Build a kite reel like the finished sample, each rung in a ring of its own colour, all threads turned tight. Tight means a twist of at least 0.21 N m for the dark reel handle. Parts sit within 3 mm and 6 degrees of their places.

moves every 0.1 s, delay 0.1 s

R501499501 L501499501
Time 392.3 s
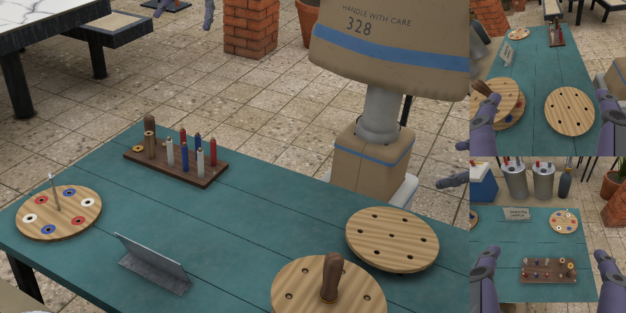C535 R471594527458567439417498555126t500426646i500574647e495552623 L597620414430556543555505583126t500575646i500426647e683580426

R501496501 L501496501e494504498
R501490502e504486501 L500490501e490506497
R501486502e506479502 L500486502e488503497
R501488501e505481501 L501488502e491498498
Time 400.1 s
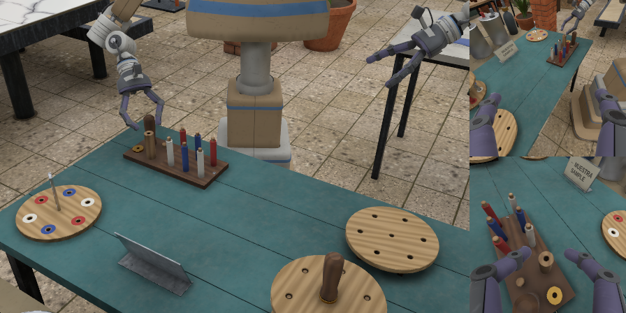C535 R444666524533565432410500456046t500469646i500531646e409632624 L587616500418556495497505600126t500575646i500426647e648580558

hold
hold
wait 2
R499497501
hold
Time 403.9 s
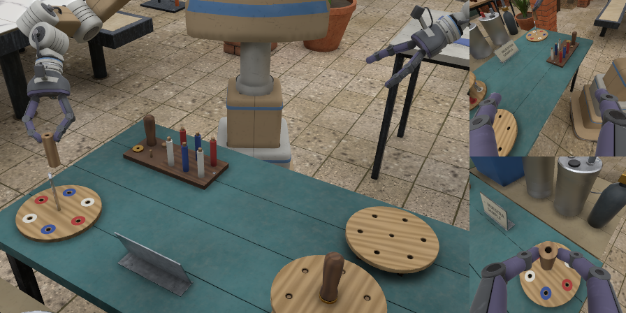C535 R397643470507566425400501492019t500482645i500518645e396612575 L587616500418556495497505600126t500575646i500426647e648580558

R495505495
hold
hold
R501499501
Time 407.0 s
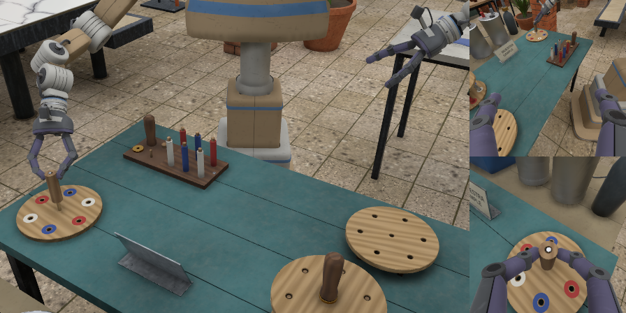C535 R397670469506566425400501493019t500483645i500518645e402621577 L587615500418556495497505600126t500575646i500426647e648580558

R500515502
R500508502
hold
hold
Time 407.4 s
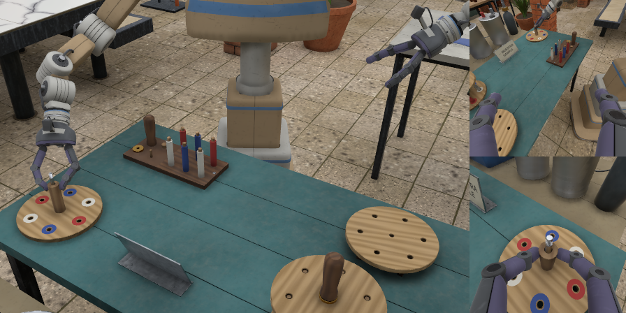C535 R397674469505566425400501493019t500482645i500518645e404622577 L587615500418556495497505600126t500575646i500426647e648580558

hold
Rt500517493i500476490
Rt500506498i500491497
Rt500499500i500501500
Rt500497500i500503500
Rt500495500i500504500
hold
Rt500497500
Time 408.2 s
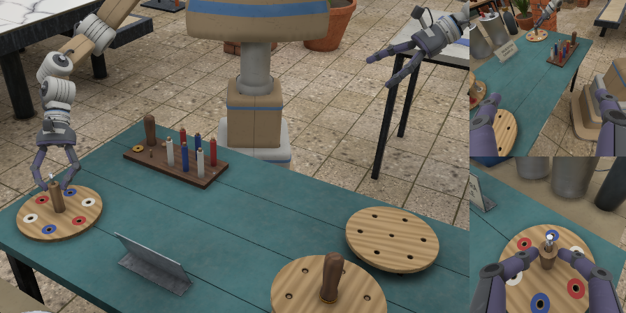C535 R397674469505566425400501493028t500478645i500522646e404622577 L587616500418556495497505600126t500575646i500426647e648580558

Rt500498500i500502500
R500496501t500498500
R500484501500499500500i500502501
R501469502500497500500
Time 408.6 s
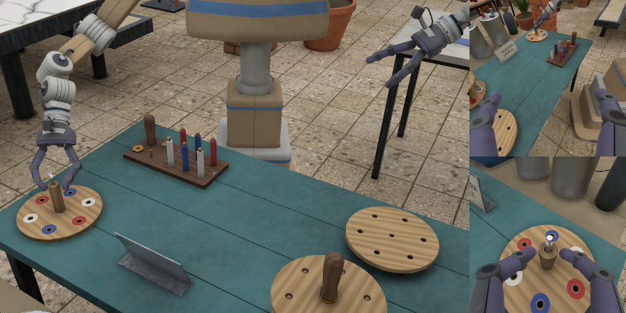C535 R397672469506566425400501493033t500475645i500524646e403621577 L587616500418556495497505600126t500575646i500426647e648580558

R506457505500494500500t500499501
R514454509500493500500
R528465517500490500500
R540479523500487500500e493499510
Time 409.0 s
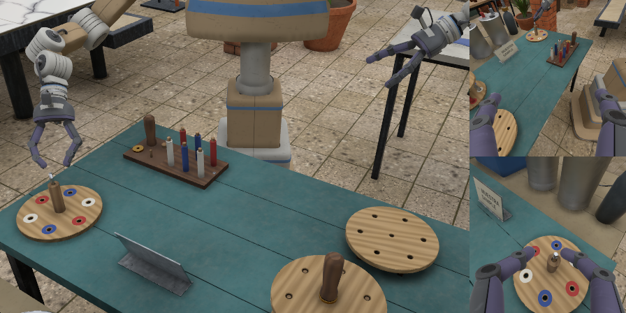C535 R403655473513566426402500482035t500474646i500526647e399618579 L587615500418556495497505600126t500575646i500426647e648580558

R546490526500487499500
R549495528501487499500
R550497529500488499500
R548498528500488499500
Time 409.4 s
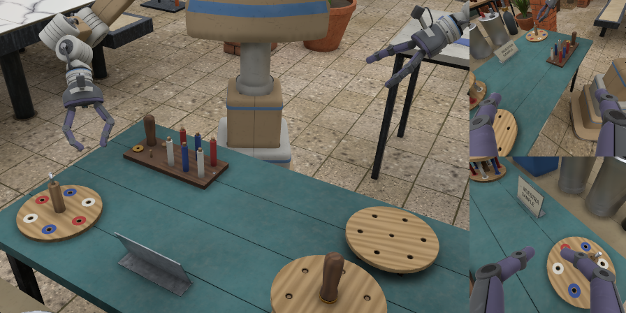C535 R424652484526566429406500465035t500474646i500526647e398621585 L587615500418556495497505600126t500575646i500426647e648580558

R549500528500487499500
R549502527500487500500
R548503527500487500500
R549504528500487499500
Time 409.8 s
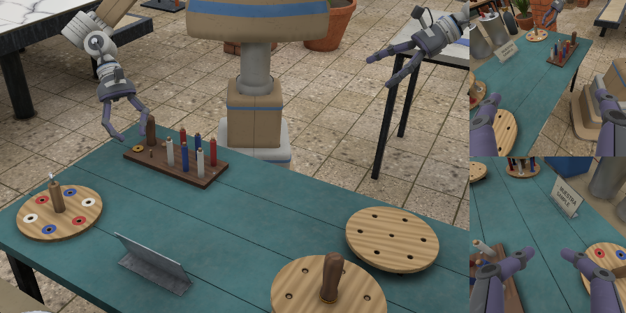C535 R445653495538566435414499449035t500474646i500526647e401625588 L587616500418556495497505600126t500575646i500426647e648580558

R548505528500487499500
R545506526500487500500
R538513522501488500500
R528520516501490499500
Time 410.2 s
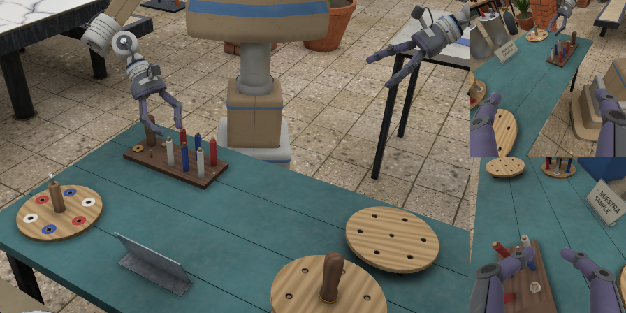C535 R465657506550566444425500434035t500474646i500526647e405629589 L587616500418556495497505600126t500575646i500426647e648580558

R515523509500492499500
R504522504
R499513502500498500500
hold
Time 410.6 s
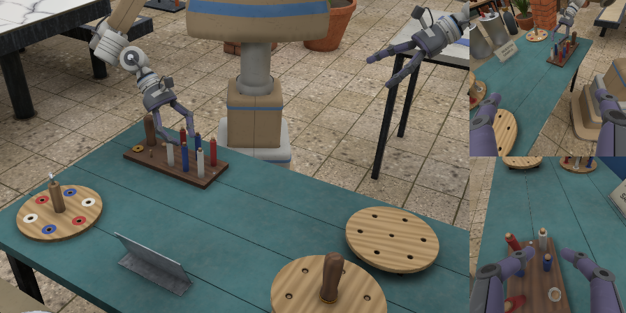C535 R469666508554566448430500428035t500474646i500526647e409633592 L587616500418556495497505600126t500575646i500426647e648580558

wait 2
R500499501
R500500501t500506500i500494500
R499505501
R499511501t500506500i500494500
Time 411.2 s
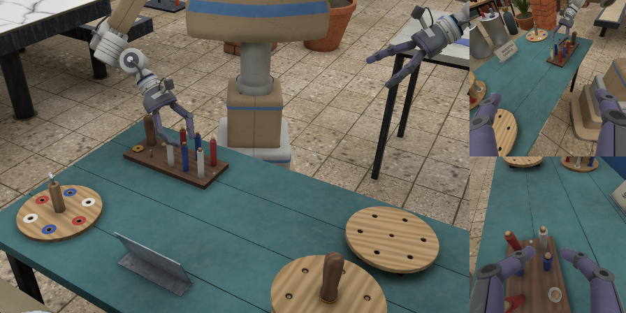C535 R469667508554566448431500428030t500477646i500523647e409633593 L587616500418556495497505600126t500575646i500426647e648580558

R499512501499500500500t500506500i500494500
R498511501t500506500i500494500
R499508501t500506500i500494500
R500505501t500506500i500494500
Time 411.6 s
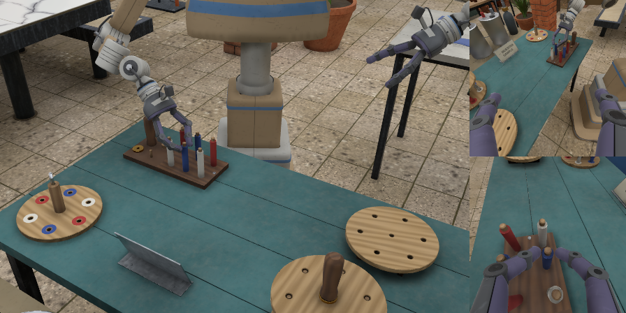C535 R469672508554566448431500428016t500484646i500516647e410635595 L587616500418556495497505600126t500575646i500426647e648580558

R500502501t500505498i500494497
R499499502t500513494i500481491
R499492502t500520489i500469483
R498484500500501500500t500523488i500466481
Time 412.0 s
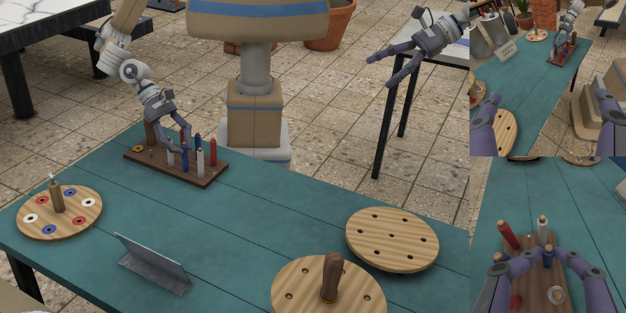C535 R469673508554566448431500428011t500487646i500515646e410634595 L587616500418556495497505600126t500575646i500426647e648580558

R490479493500505500500i500466481
R480478485500510499500
R470482478500514499500
R463487472500516500500
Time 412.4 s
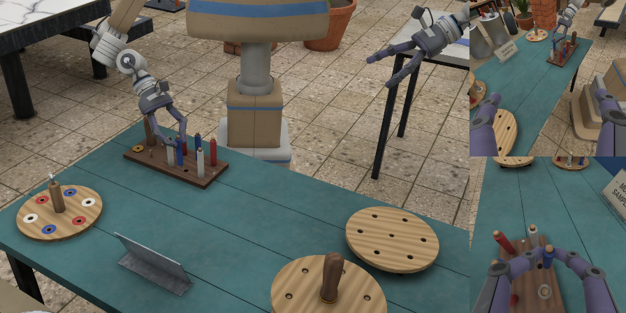C535 R463665504549565442424500436010t500488646i500514646e407632592 L587616500418556495497505600126t500575646i500426647e648580558

R459490469500517500500
R458490469500517500500
R459491470499516501500
R460491470499516501500
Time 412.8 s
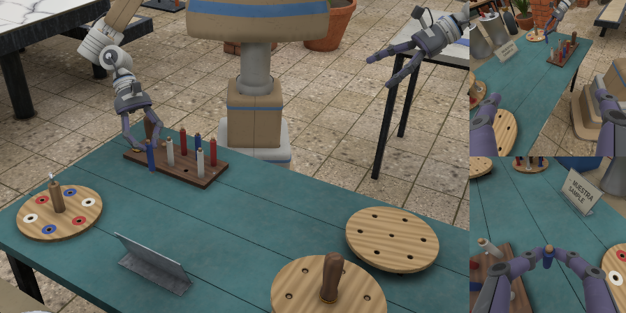C535 R445661490533566432410501456010t500488646i500514646e406629587 L587616500418556495497505600126t500575646i500426647e648580558

R459492469500517500500
R459494469500517500500
R459495468500516500500
R460496469500515501500
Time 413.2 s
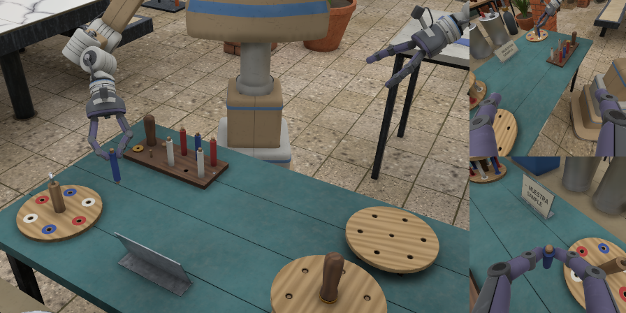C535 R426658475516566426402501479010t500488646i500514646e407626579 L587616500418556495497505600126t500575646i500426647e648580558

R460496469499515501500
R459497469499516501500
R459498468500516501500
R461500469500516501500
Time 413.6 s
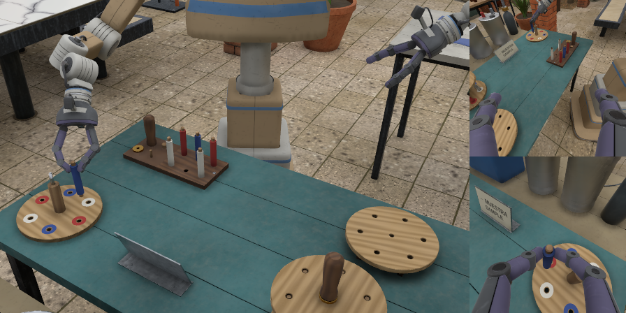C535 R408658461499566425400501502010t500488646i500514646e409622569 L587615500418556495497505600126t500575646i500426647e648580558

R469511476499514500500
R478523484499513501500
R489527492500510501500
R497523499500506501500
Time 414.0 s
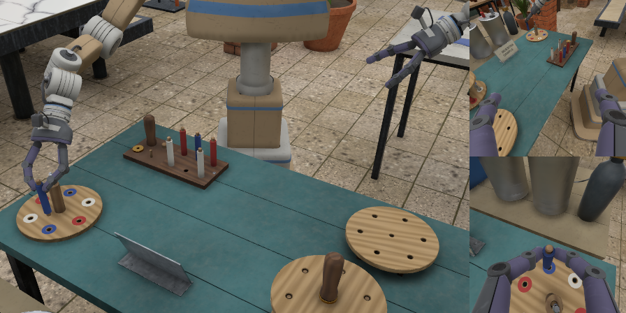C535 R395665451484566426402501522010t500488646i500514646e414618561 L587616500418556495497505600126t500575646i500426647e648580558

R500514502
hold
R501499502499501501500
hold
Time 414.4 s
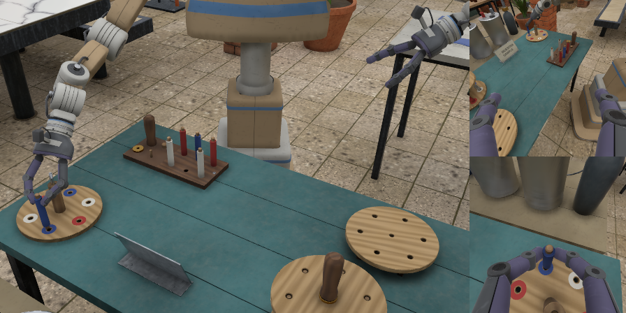C535 R395670451481566427403500525010t500488646i500514646e416620561 L587615500418556495497505600126t500575646i500426647e648580558

R501498501500500500500
hold
hold
hold
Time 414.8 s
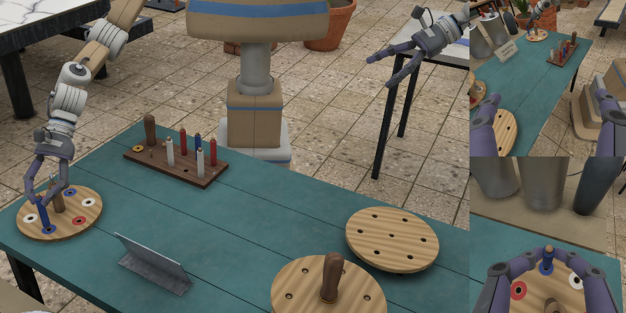C535 R395670451481566427403500526010t500488646i500514646e416620560 L587616500418556495497505600126t500575646i500426647e648580558

R501499502
R502501502501500501500
R502503502
R500503502
R500504502
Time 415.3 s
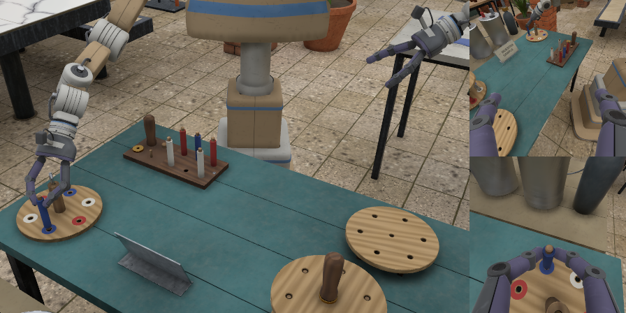C535 R396672451480566428403499526010t500488646i500514646e417620560 L587616500418556495497505600126t500575646i500426647e648580558

R500504502
R500504502
R500504502
R500503502
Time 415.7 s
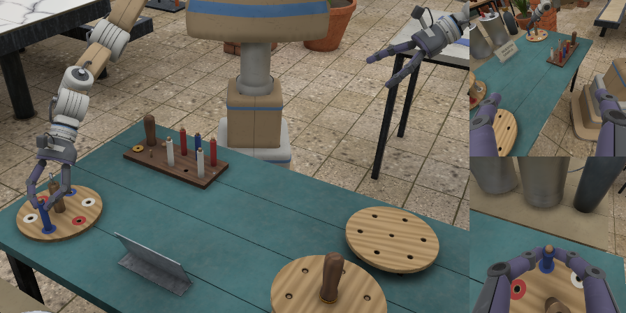C535 R395674451480566427403499526010t500488646i500514646e418620560 L587615500418556495497505600126t500575646i500426647e648580558

hold
R500498502
hold
hold
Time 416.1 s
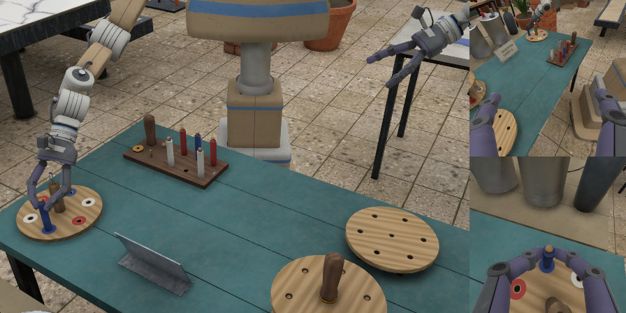C535 R396674451480566428403499526010t500488646i500514646e418620560 L587616500418556495497505600126t500575646i500426647e648580558

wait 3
Rt500515493i500477489
Rt500503499i500494498
Rt500498500i500501500
Rt500497500i500503500
R500499501t500493500i500506500
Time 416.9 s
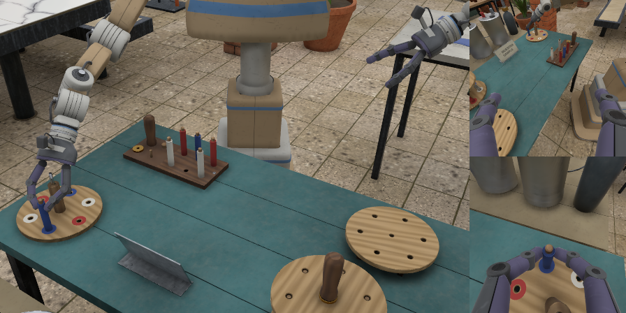C535 R396674451480566428403499526014t500485646i500516647e418620560 L587616500418556495497505600126t500575646i500426647e648580558

Rt500488500i500512500
Ri500509500
Rt500495500i500505500
hold
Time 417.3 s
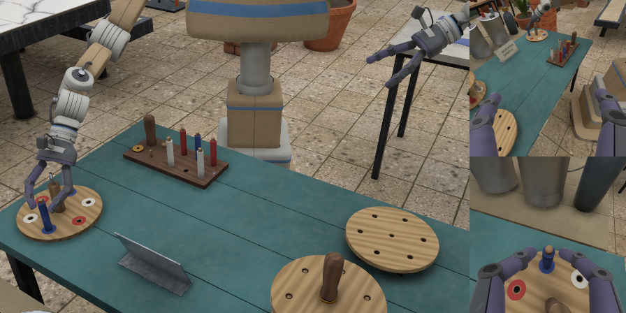C535 R396674451480566428403499526035t500474646i500526647e418620559 L587616500418556495497505600126t500575646i500426647e648580558

hold
R500494502500499500500
R500481502500496500500
R502470504500493500500
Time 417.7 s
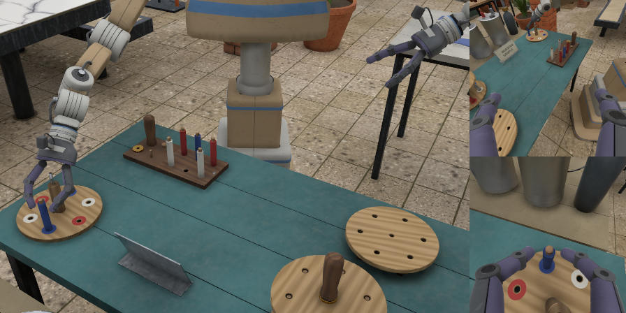C535 R396672451481566427403499524036t500474646i500526647e416620560 L587616500418556495497505600126t500575646i500426647e648580558

R508465511500489499500
R516470520500486499500
R524479529500483500500
R531488536500481500500e485507524
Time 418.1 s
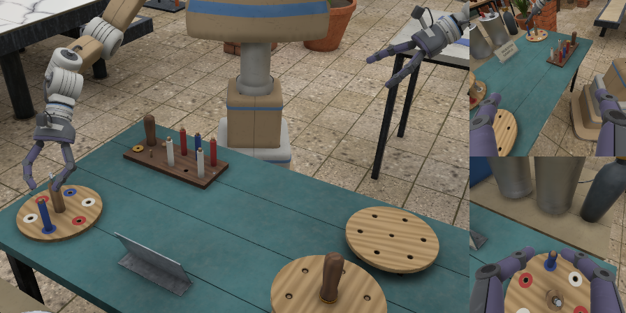C535 R401659457494566425400499507035t500474646i500526647e410622568 L587615500418556495497505600126t500575646i500426647e648580558

R535492539500480499500
R537494540500480499500
R537494539501480499500
R536495539501480499500
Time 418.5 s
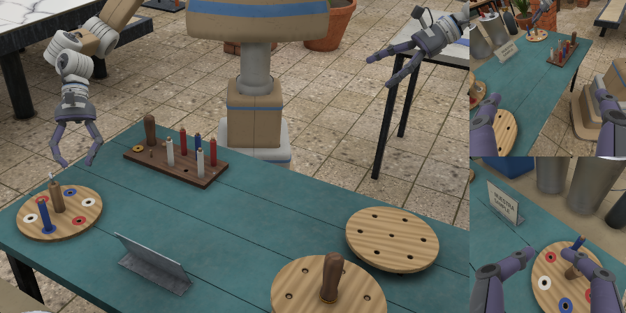C535 R417656473514566426402498479035t500474646i500526647e405625579 L587615500418556495497505600126t500575646i500426647e648580558

R537496540501479499500
R536498539501479498500
R536499538500480498500
R535500537500480499500e489495513
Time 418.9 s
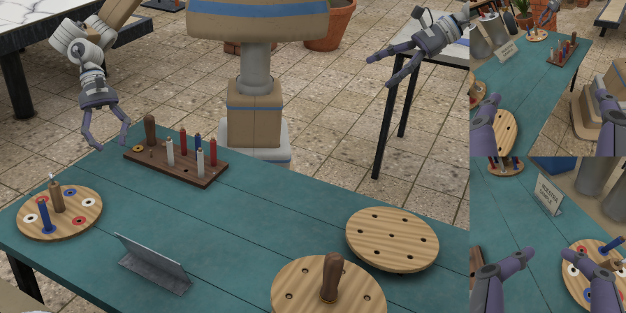C535 R433655489536566434412499452035t500474646i500526647e402626587 L587615500418556495497505600126t500575646i500426647e648580558

R535500537501480499500e487491510
R535501537501480499500e487490508
R534501536500480499500e490492506
R532504533500480499500e496497503
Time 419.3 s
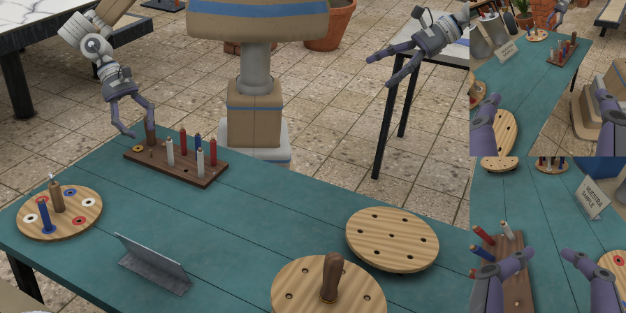C535 R448656505553566446429499429035t500474646i500526647e397622592 L587616500418556495497505600126t500575646i500426647e648581558

R525512527501483499500
R516518517501487499500
R508521509500490499500
R502520503500494499500
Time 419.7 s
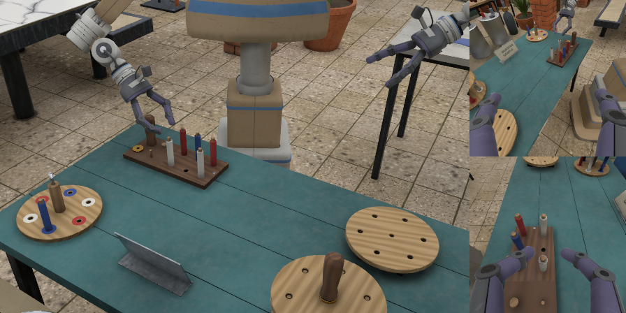C535 R458662514564566460447500415035t500474646i500526647e398624592 L587616500418556495497505600126t500575646i500426647e648580558

R500511501
R500503502500499500500
hold
hold
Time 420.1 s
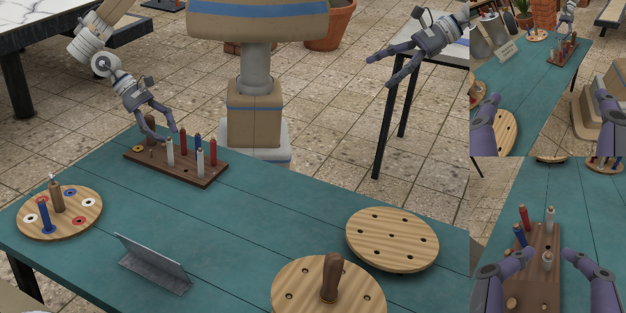C535 R458666515566565463451500413035t500474646i500526647e399625592 L587615500418556495497505600126t500575646i500426647e648580558

hold
hold
R499498500
hold
hold
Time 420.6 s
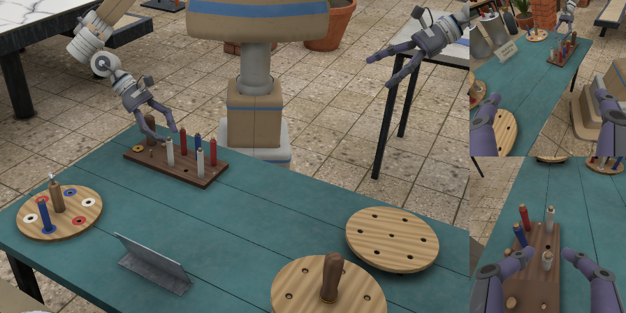C535 R458666515566565463451500413035t500474646i500526647e399624592 L587616500418556495497505600126t500575646i500426647e648580558

R500506501t500502500i500497500
R500512501t500505500i500495500
R499512501t500505500i500495500
R499510501t500505500i500495500
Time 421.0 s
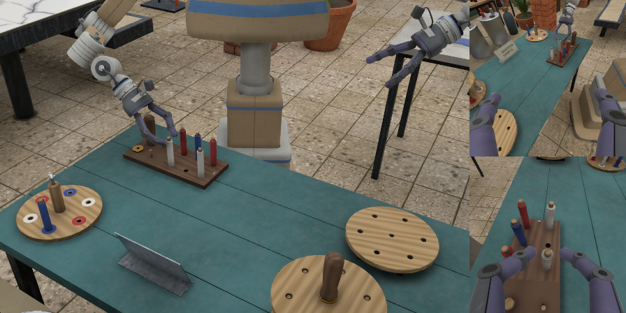C535 R458670514566565463451500413028t500478646i500522647e400626593 L587616500418556495497505600126t500575646i500426647e648580558

R500509501t500505500i500495500
R500506501t500505500i500495500
R500502501t500505500i500495500
R500498501t500505500i500495500
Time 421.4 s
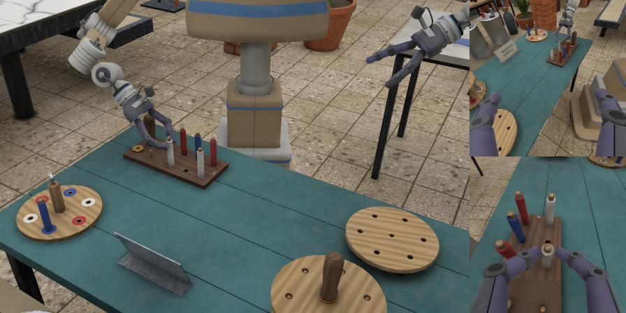C535 R458674514566565463451500413016t500484646i500517647e401627593 L587616500418556495497505600126t500575646i500426647e648580558

R500491501t500505500i500495500
R498483500500501500500t500504498i500493497
R488478497500505500500t500512494i500480490
R477476492500509500500t500520489i500469482
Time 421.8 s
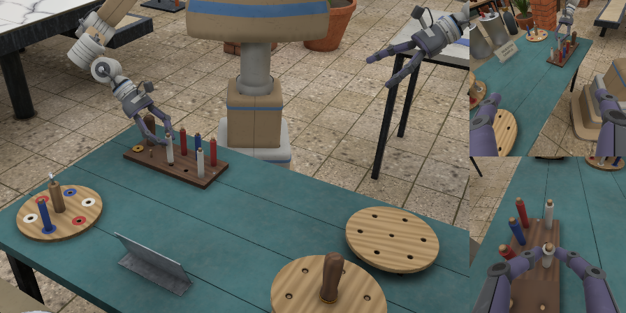C535 R456668514564566461448500415012t500486646i500514646e399625593 L587616500418556495497505600126t500575646i500426647e648580558

R466478487500512500500t500523488i500468482
R457482483500513500500
R453484482500514500500
R453484481499515500500
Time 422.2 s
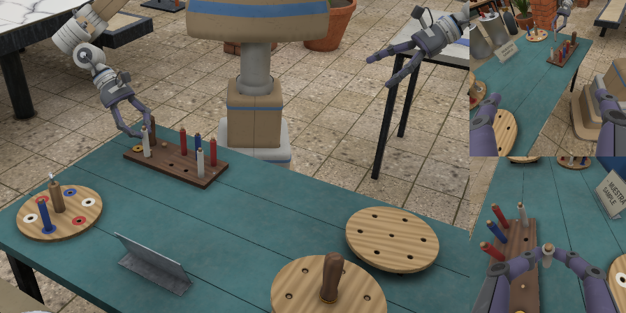C535 R438660506556566450433500426010t500487645i500513646e393619595 L587616500418556495497505600126t500575646i500426647e648580558

R454485479499515500500
R456486478500514500500
R457486475500514500500
R458487473500514501500
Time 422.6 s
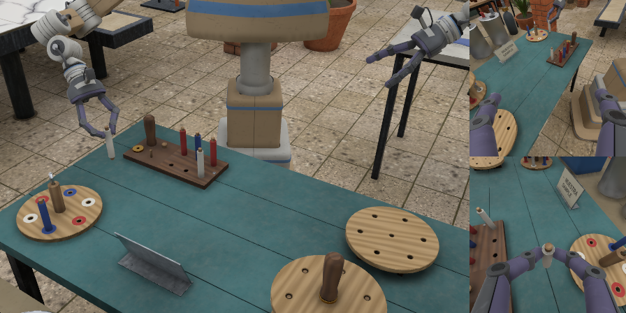C535 R418654496544565439419501442010t500487645i500513646e390614592 L587615500418556495497505600126t500575646i500426647e648580558

R459488471500514501500
R461489469500512500500
R463490467500512500500
R464491464499512501500
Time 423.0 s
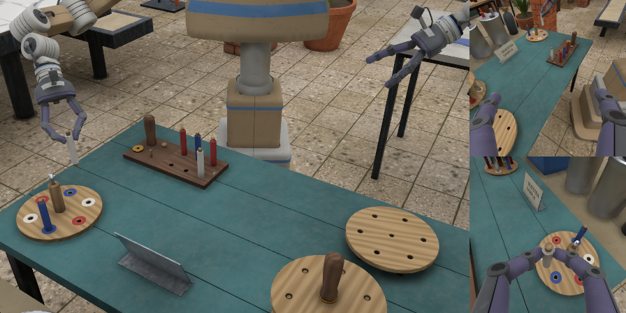C535 R400650482532566432409501458010t500487645i500513646e391609582 L587615500418556495497505600126t500575646i500426647e648581558

R465492463499512501500
R467495464500512501500
R470506466500513501500
R475520471500513501500
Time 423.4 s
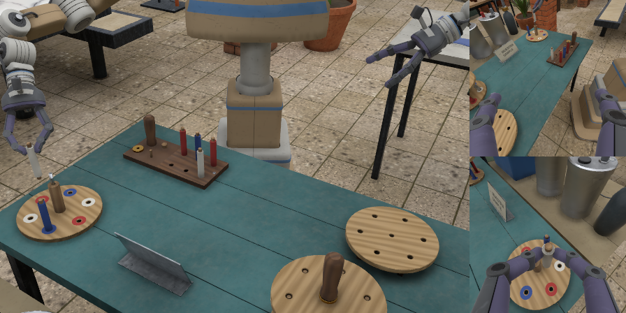C535 R385650466520565427403501475010t500487645i500513646e396601566 L587615500418556495497505600126t500575646i500426647e648581558

R485534483500512501500
R495543493500510501500
R499540499500508501500
R500528501500506502500e518505488
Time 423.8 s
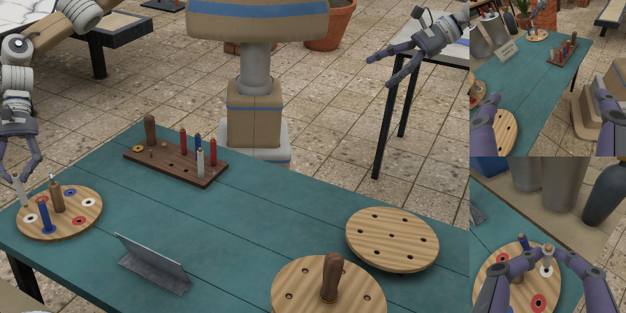C535 R380666460509565425401501489010t500487645i500513646e404600555 L587616500418556494497505600126t500575646i500426647e648581558

R501515502e513502492
hold
R503500503
hold
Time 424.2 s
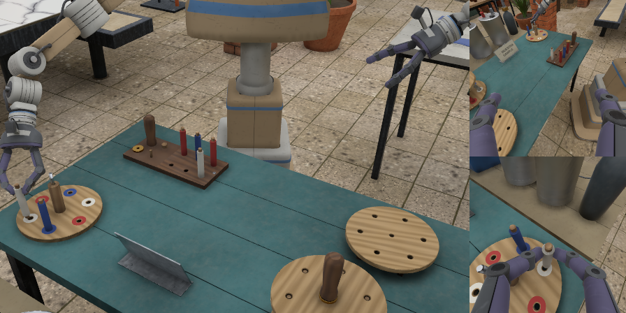C535 R380670460506566425400500492010t500487645i500513646e407600553 L587616500418556495497505600126t500575646i500426647e648581558

hold
hold
hold
R511502503500500499500e495512510
R509499506499500499500e489522522
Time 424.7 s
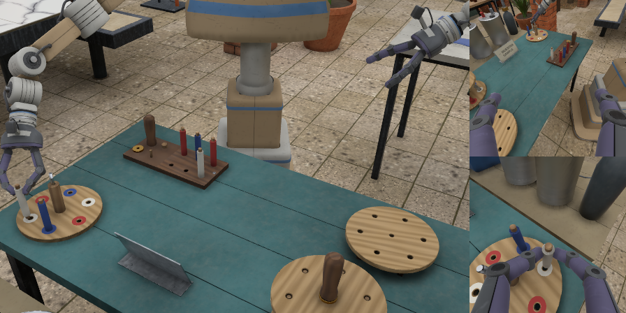C535 R382671460507566425400501492010t500487645i500513646e406602555 L587615500418556495497505600126t500575646i500426647e648580558

R498493509499500501500e490518520
R496493507e498505507
hold
hold
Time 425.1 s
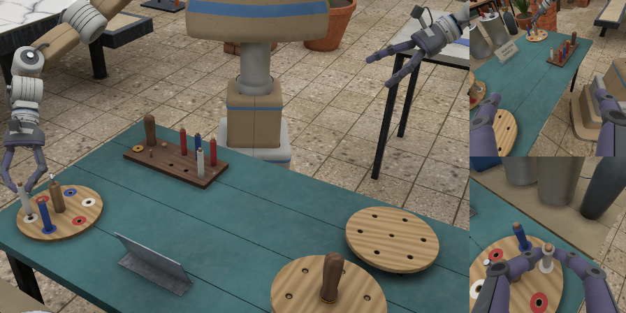C535 R381670462506565425400500492010t500487645i500513646e403607561 L587615500418556495497505600126t500575646i500426647e648580558

hold
hold
hold
R501500502
R502502502499500500500
